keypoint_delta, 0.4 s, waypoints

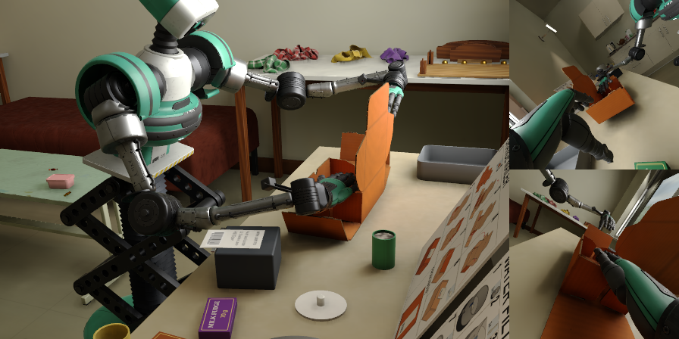R 143 559 1230, 14 87 48, 51 -48 71, 29, tips 55 104 74, 26 144 97, 4 154 102, -18 145 98, -41 129 77. L 323 447 1552, -22 84 -50, 33 55 77, 96, tips 16 11 123, 20 -104 125, 4 -103 125, -12 -98 123, -30 -97 106. Base. Camera 1311, -2 34 94, 100 6 0

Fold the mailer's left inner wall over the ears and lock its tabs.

R500508501496502497501497503t501500500i500500500m500500500r500500500l500500498 L498508493498496497503504506t499492501i501507501m500507500r500502498l502502501 B500500500
